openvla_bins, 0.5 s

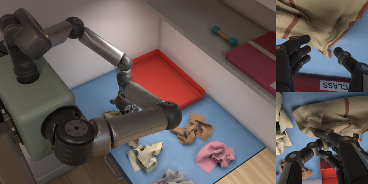R -30 166 1573, 14 52 84, -59 -63 49, 0, tips 0 -5 143, 23 -5 143, 0 11 149, -23 -7 143. L -61 93 1695, 2 71 71, -58 -57 58, 45, tips 0 33 145, 23 -31 147, 0 -30 147, -23 -31 147. Base. Camera 1349, 1 -69 -73

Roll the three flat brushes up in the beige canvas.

128 129 129 154 110 140 0 128 128 128 128 128 128 128 128 128 128 128 128 128 137 134 129 133 135 68 128 123 127 128 131 127 128 131 127 128 131 127 128 128 128
